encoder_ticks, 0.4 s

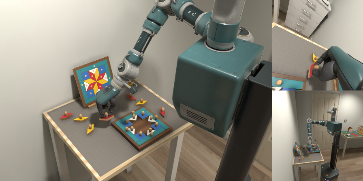R joints 100 23 -146 105 5 -12 94, 472 -3 88, 1 0 -100, 48 88 1, 2, tips 15 34 124, 16 58 126, 7 44 65, -10 42 57, -22 41 52. Torso joints 821. Camera -163 673 923, 46 -65 -61, -80 -60 3
3181,2313,392,3242,2107,1917,3119,2,15,34,124,16,58,126,7,44,65,-10,42,57,-22,41,52,821

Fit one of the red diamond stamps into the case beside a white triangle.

3120,2378,472,3392,2194,1642,3110,0,16,43,122,17,49,123,7,44,65,-11,42,57,-21,41,52,815
